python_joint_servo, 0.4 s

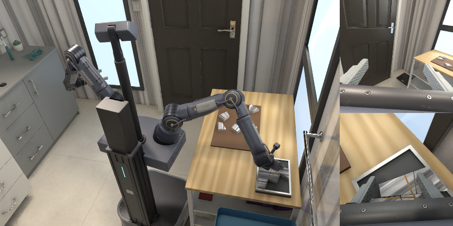R joints 73 48 -46 79 -91 -73 -129, 115 -744 819, 62 -23 -75, -35 -94 0, 80. L joints 98 9 15 117 62 99 34, 274 413 1075, 83 -56 -7, -56 -83 2, 110. Torso joints 499. Base. Camera -982 -775 2060, 67 38 -64, 42 -90 -10
right.servo_j([1.271, 0.833, -0.808, 1.380, -1.582, -1.271, -2.250])
right.gripper.move(0.080)
left.servo_j([1.712, 0.151, 0.260, 2.041, 1.075, 1.730, 0.592])
left.gripper.move(0.110)
torso.move(0.499)
base.move(0.000, 0.000, 0.000)

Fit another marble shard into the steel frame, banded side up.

right.servo_j([1.198, 0.747, -0.837, 1.434, -1.692, -1.330, -2.299])
right.gripper.move(0.052)
